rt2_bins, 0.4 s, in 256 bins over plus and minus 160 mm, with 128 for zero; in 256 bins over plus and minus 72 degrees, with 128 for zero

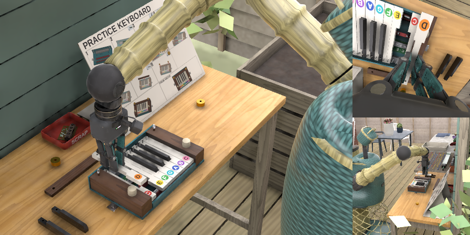R 564 267 110, 0 1 -100, 0 100 1, 12. Camera -189 1018 1049, 47 -64 -61, -80 -60 0

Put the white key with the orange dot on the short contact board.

0 120 100 102 128 128 128 255
